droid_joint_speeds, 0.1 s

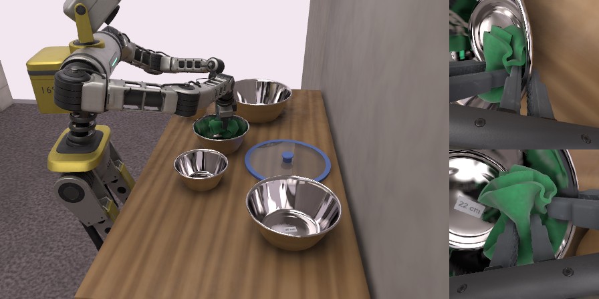R joints 76 -11 -94 54 -93 64 -120, 463 174 70, 1 32 -95, -9 95 31, 16. L joints 34 50 -37 97 -97 81 -147, 442 219 78, 4 -49 -87, -7 87 -49, 9. Torso joints 436. Base. Camera 392 -1164 767, 4 85 -52, 100 -6 0

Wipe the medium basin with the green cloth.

[0.26, 0.26, -0.17, 0.21, -0.19, 0.19, 0.09, 0.93, 0.00, 0.00, 0.00, -0.01, 0.00, 0.00, -0.01, 1.00, 0.000, 0.000, 0.000, 0.00]
